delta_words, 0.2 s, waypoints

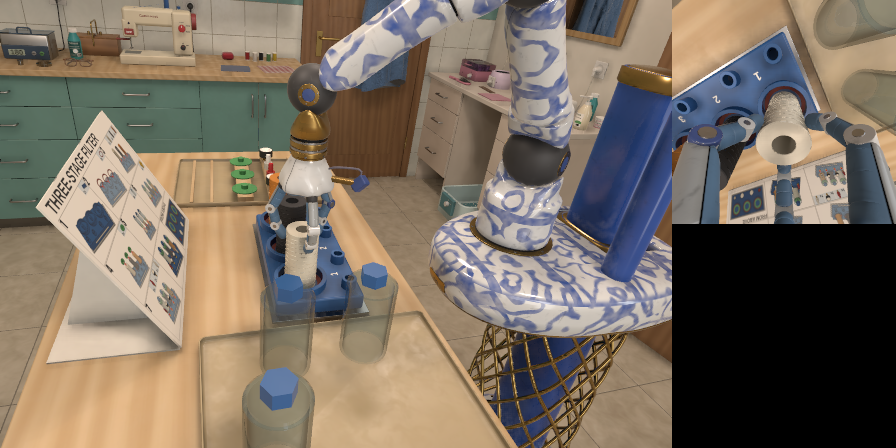R -22 408 684, 0 100 0, -68 0 -74, 54, tips 0 -34 146, 31 17 146, -30 18 146. Base. Camera 552, 4 49 87, 100 -9 0

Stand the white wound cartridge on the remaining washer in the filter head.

R right 0 open 12t500493500i507504500m493503500 B500500500
